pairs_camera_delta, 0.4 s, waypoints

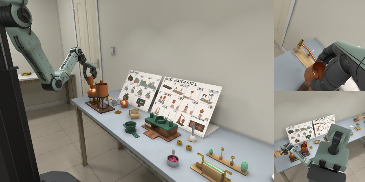R -416 -116 1412, 1 96 28, 57 -24 78, 49, tips 19 22 149, 31 90 150, 8 90 150, -13 52 68. Base. Camera 486, -1 -96 -27

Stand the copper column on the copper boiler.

position x=+30 y=-18 z=-60 rotation rx=-0.4 ry=-0.2 rz=+0.6 grip=-15 thumb thumb_x=+1 thumb_y=+20 thumb_z=-4 index index_x=-1 index_y=-10 index_z=-1 middle middle_x=+0 middle_y=-10 middle_z=-2 ring ring_x=+0 ring_y=-1 ring_z=+1 | base forward=+0 left=+0 turn_left=+0.0
